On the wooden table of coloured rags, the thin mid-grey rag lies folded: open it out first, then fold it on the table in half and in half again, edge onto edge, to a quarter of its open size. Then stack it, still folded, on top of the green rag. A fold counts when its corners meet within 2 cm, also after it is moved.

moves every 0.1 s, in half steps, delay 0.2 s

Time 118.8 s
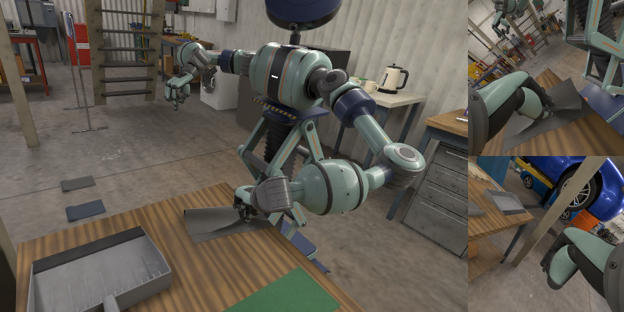C527 R450582494489598486439482423000t521544580i518548625m506544574r490540566e447548601 L518626397492598515543517412000t515463626i525449626m506450626r490457555e607572392

R533528416493474502500
R533528414493472502500
R534528412493472502500
R535528411493472502500
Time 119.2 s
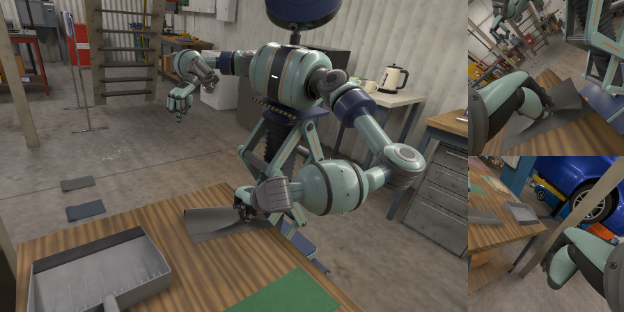C527 R457588477491598480454478414000t521544580i518548625m506544574r490540566e442553587 L518626397492598516543517412000t515463626i525449626m506450626r490457555e607572392

R535530411493472502500
R534530412493474502500
R534530412493474502500e503516422
R534528412493472502500e508514420
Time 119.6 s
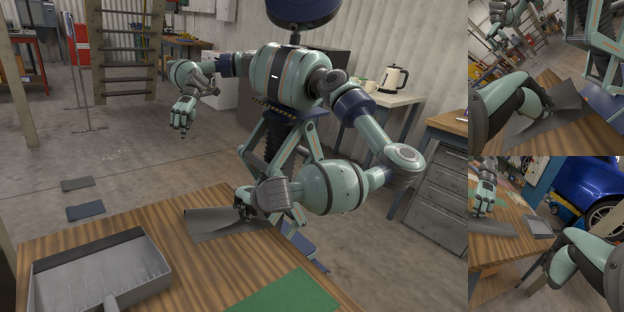C527 R464594457495597474473474407000t521544580i518548625m506544574r490540566e441560571 L518626397492598516543517412000t515463626i525449626m506450626r490457555e607572392

R533526414493472502500
R534530412493472502500
R533530411493472502500
R533528411493474502500
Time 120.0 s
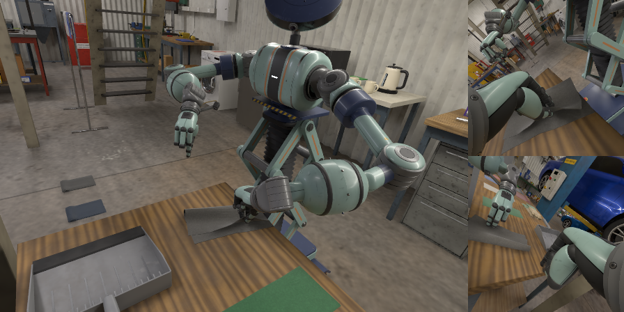C527 R471601437499595470493470405000t521544580i518548625m506544574r490540566e442563554 L518626397492598516543517412000t515463626i525449626m506450626r490457555e607572392

R530532414494480503500
R526536418496490502500
R519540428
R514542443
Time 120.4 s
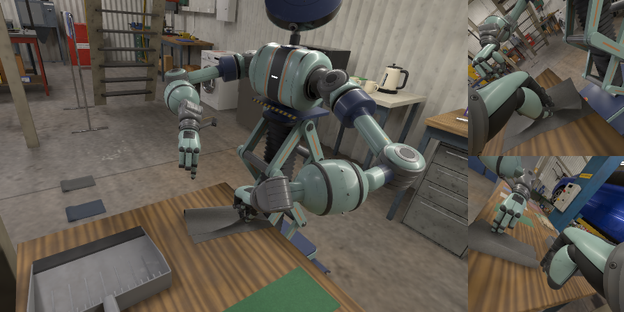C527 R477609416503594467510466406000t521544580i518548625m506544574r490540566e447565537 L518626397492598515543517412000t515463626i525449626m506450626r490457555e607572392

R509538460500500500500
R507532477
R505518491
R507508501
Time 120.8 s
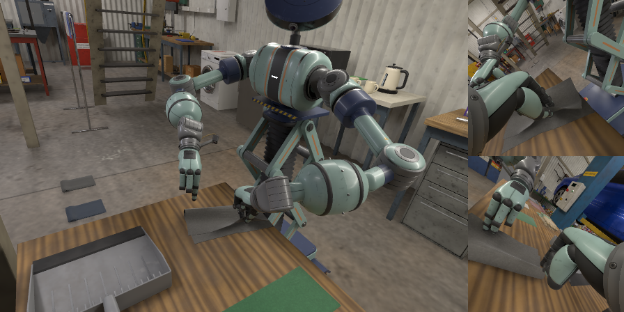C527 R480618404504594466511466407000t521544580i518548625m506544574r490540566e454568524 L518626397492598516543517412000t515463626i525449626m506450626r490457555e607572392

R506500505
hold
hold
hold
R507502504
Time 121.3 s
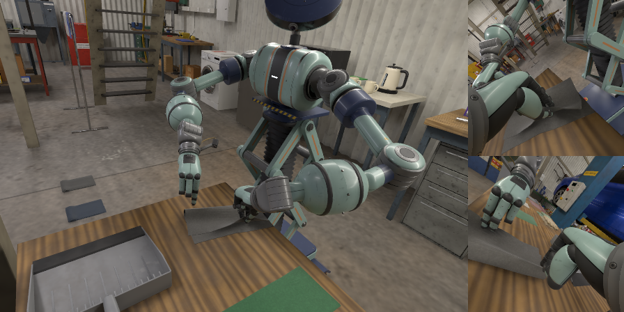C527 R480619403504594466511466407000t521544580i518548625m506544574r490540566e456570522 L518626397492598516543517412000t515463626i525449626m506450626r490457555e607572392

R507506504
R507510504
R507510504
R509510502
R506510503
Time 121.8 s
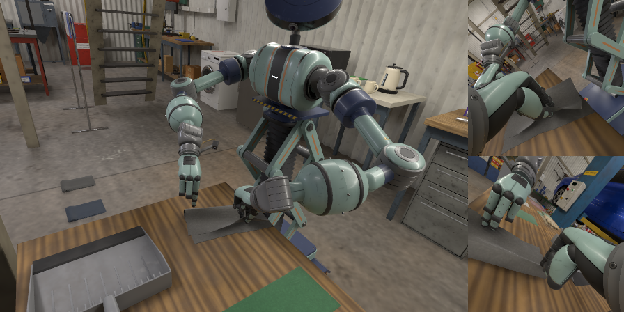C527 R480621403504594466511466407000t521544580i518548625m506544574r490540566e456570522 L518626397492598516543517412000t515463626i525449626m506450626r490457555e607572392

R506510503e508492485
R509510502e508488483
R510508501e508488483
R510510501e509492481
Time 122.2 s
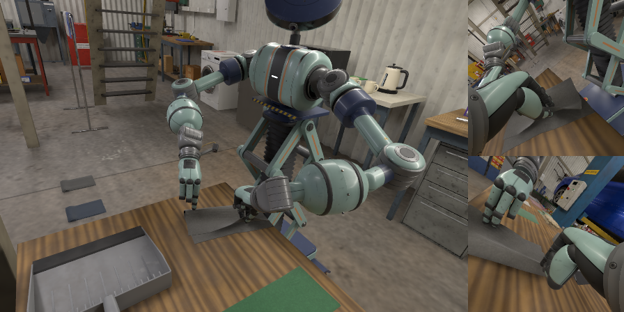C527 R480623402504594466511466407000t521544580i518548625m506544574r490540566e457571521 L518626397492598516543517412000t515463626i525449626m506450626r490457555e607572392

R508508500
R510510501
R510510501
R510510501
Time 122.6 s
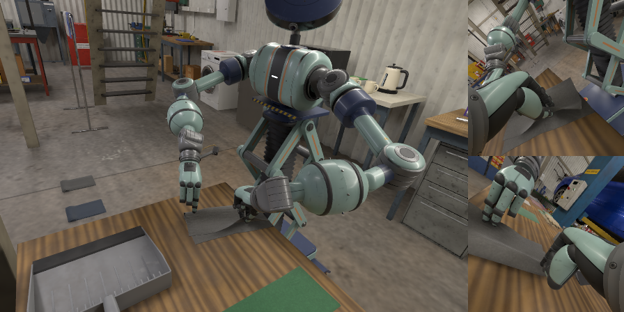C527 R481625401504594466511466407000t521544580i518548625m506544574r490540566e458570520 L518626397492598516543517412000t515463626i525449626m506450626r490457555e607572392

R510510501
R510510501
R510508501
R509508502
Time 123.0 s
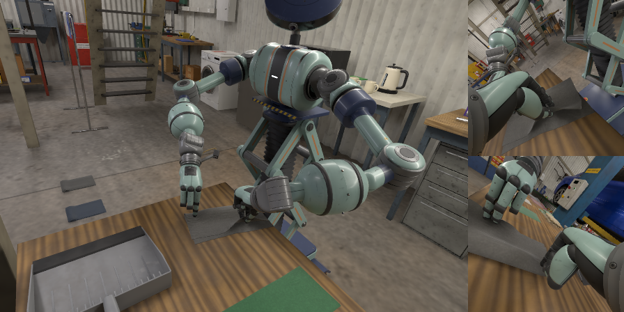C527 R481628400504594466511466407000t521544580i518548625m506544574r490540566e459572518 L518626397492598516543517412000t515463626i525449626m506450626r490457555e607572392

R506508505
R507510507
R507498507i499501500 L503498503
hold
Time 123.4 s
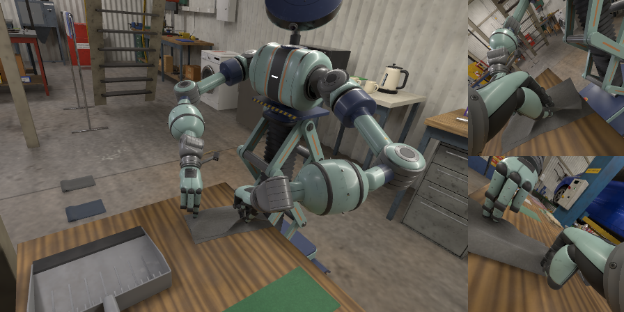C527 R481629399504594466511465407000t521544580i518547624m506544574r490540566e460572518 L518626397492598516543517412000t515463626i525449626m506450626r490457555e607572392

hold
hold
hold
hold
hold
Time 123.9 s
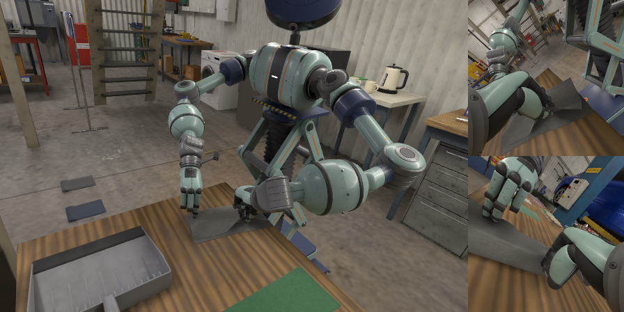C527 R481629399504594466511466407000t521544580i517548624m506544574r490540566e460572518 L518626397492598516543517412000t515463626i525450626m506450626r490457555e608572392

R507502507
hold
R507502507
hold
R507502507i500499500
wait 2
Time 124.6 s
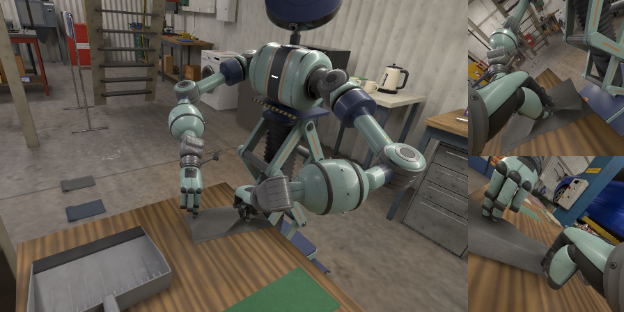C527 R481629399504594466511466407000t521544580i517548624m506544574r490540566e460572518 L518626397492598516543517412000t515463626i525450626m506450626r490457555e608572392

L507500501
L511502502
L514502502
L514500502
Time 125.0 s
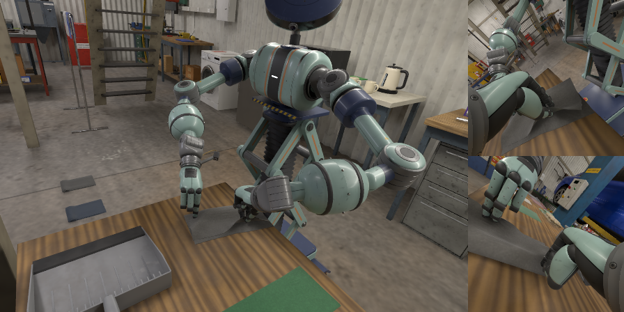C527 R481629399504594466511466407000t521544580i517547624m506544574r490540566e460572518 L518626397492598516543517412000t515463626i525449626m506450626r490457555e608571392

hold
hold
L503500500
hold
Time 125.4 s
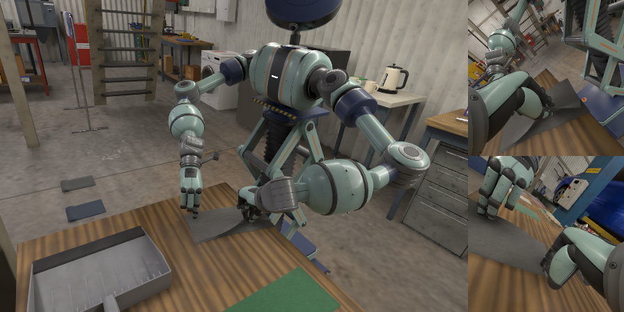C527 R481629399504594466511466407000t521544580i517547624m506544574r490540566e460572518 L521626397492598516543517412000t515463626i525449626m506450626r490457555e610571392

hold
Ri500501500
hold
Ri500501500 Lt501486495i498504498m500503497r500501502
Lt500499498i500493500m500493499r500501505
Lt500507499i499488500m500486500r500501507
Ri499503501 Lt500509499i500484500m499486500r500500507
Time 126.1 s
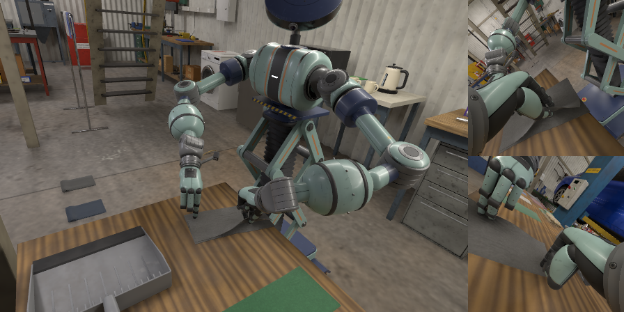C527 R481629399504594466511466407000t521544580i518546624m506544574r490540566e460572518 L521626397492598516543517412000t515463626i525449626m506449626r490457556e610571392

Li499489500r500501505
Li499495500m500497500r500501504
Li499500500
L503498500i500501500
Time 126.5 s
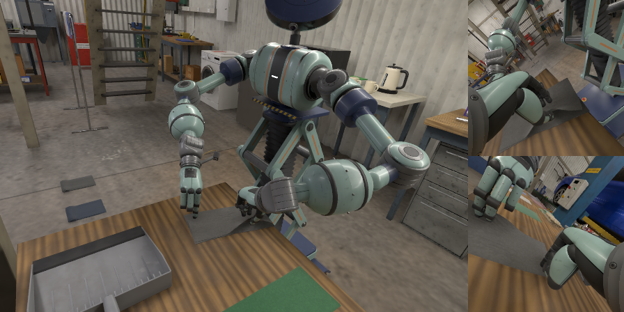C527 R481629399504594466511466407000t521544580i517547624m506544574r490540566e460572518 L521626397492598516543517412021t515470624i524435626m506435625r490459564e610571392

Ri500503501 L508498488
L514496472
L518490462
L519480461
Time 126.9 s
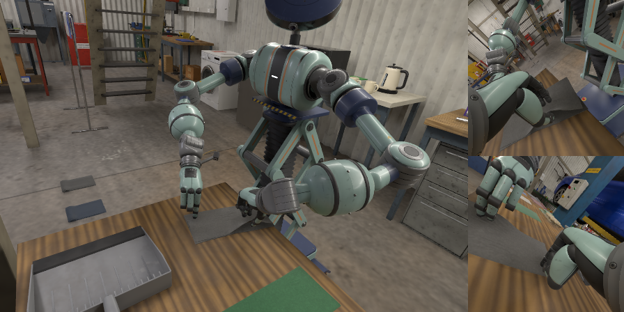C527 R481629400504594466511466407000t521544580i517548625m506544574r490540566e460572518 L521626395492598516543517412022t515472624i524435626m506434625r490459566e610571392

Ri499501500 L513468474
L508460488
L504474498
L503490503
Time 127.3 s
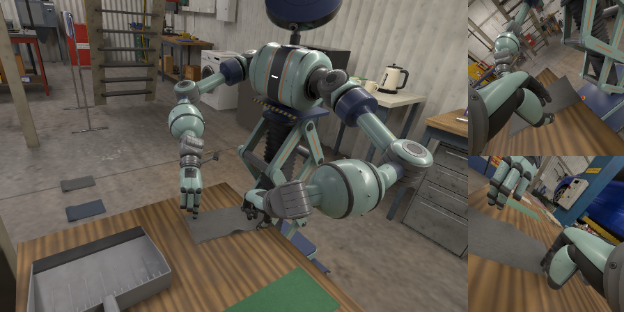C527 R481629399504594466511466407000t521544580i517548625m506544574r490540566e460572518 L524621388492598516543518412022t515472624i524435626m506435625r490459566e610569392

Ri499503501
hold
R506498508i499502501 L501500501500498500500t500502500i500498500m500498500
R502480518 L496498507499488499500t500505500i500495500m500495500
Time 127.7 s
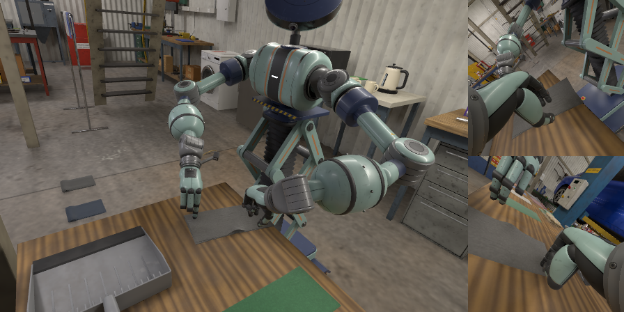C527 R481629399504594466511466407000t521544580i517548625m506544574r490540566e460572518 L524619388492598516543517412022t515472624i524435626m506435625r490459566e611568391

R494456530 L489496512500474497500t500508500i500491500m500491500
R484440545i500499500 L489494512498466496500t500510500i500489500m500489500
R472440558500502500500i500498500 L491496513498464496500t500509500i500491500m500491500
R464444567503510500500 L492498512497464497500
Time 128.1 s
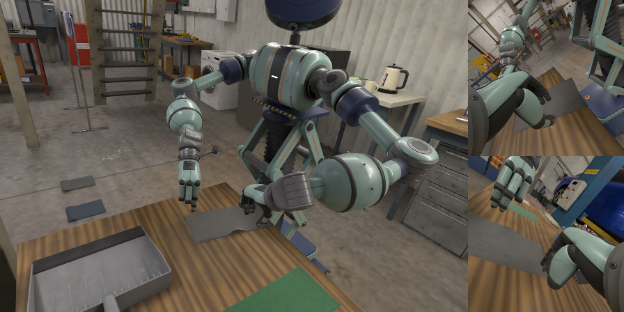C527 R479623403504594466511466407000t521544580i517550625m506544574r490540566e457570521 L522618389492599514555516418035t515478624i524428626m506428625r490459566e613567392

R455448573504518498500 L492498512497464497500
R455450573506522497500 L493500510498464496500
R455450573507524498500i500499500 L492502509498462496500t500501500
R460452577507522498500 L492502509499464499500
